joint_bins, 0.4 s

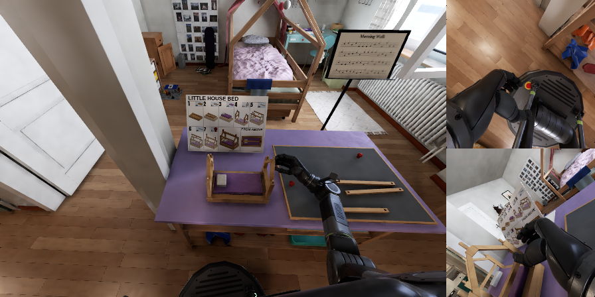R joints 9 19 20 62 117 -70 -20, 475 -304 880, 21 98 6, 97 -21 13, 31, tips 13 24 124, 21 70 125, 4 70 125, -13 71 122, -28 73 109. L joints -33 19 -3 71 56 -31 36, 68 258 510, -6 -76 -65, -42 -57 71, 60, tips 15 -9 124, 21 -84 126, 4 -84 125, -12 -85 122, -28 -87 109. Torso joints 345. Base. Head -8 46. Camera 73 -11 1437, 68 -10 -73, -14 -99 0

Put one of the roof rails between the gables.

133 144 136 108 134 110 128 82 128 128 128 128 128 128 128 128 128 128 128 128 128 128 128 128 128 128 128 128 128 128 160 128 128 128 128 128 128 128 128 128 128 128 128 128 128 128 128 128 128 128 128 128
